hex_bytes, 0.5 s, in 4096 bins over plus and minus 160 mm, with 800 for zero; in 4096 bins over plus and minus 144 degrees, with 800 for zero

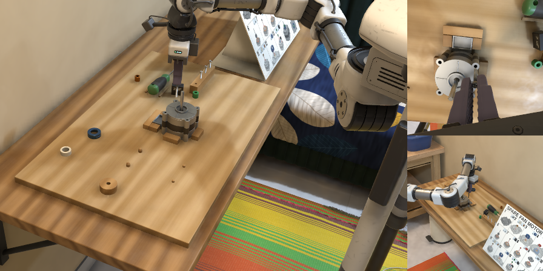R 2 743 1214, 0 100 0, 6 0 100, 8. Base. Camera 898, 6 60 80, 100 -9 0

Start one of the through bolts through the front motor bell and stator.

7FF7FD86F800800800FEF800800800
